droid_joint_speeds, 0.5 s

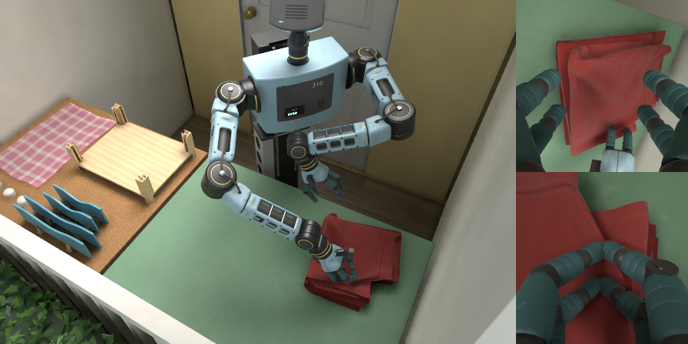R joints 73 31 -104 80 -102 28 -89, 576 -43 66, 37 49 -79, 80 -60 0, 0, tips 19 -4 131, 19 6 132, -19 3 130, -19 -7 130. L joints 89 -2 -102 107 -103 106 162, 335 -10 186, 28 37 -88, 53 70 47, 70, tips 19 43 131, 19 -43 131, -19 -43 131, -19 43 131. Torso joints 745. Base. Camera 1121 -461 1282, -65 18 -74, 33 94 -6

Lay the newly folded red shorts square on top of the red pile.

[0.00, -0.01, 0.00, -0.02, 0.02, 0.00, -0.02, 1.00, 0.000, 0.000, 0.000, 0.000, 0.000, 0.000, 0.000, 0.000, 0.000, 0.000, 0.000, 0.000, 0.00, 0.00, 0.00, 0.00, 0.00, 0.00, -0.01, 0.37, 0.000, 0.000, 0.000, 0.000, 0.000, 0.000, 0.000, 0.000, 0.000, 0.000, 0.000, 0.000, 0.000, 0.000, 0.000, 0.000]
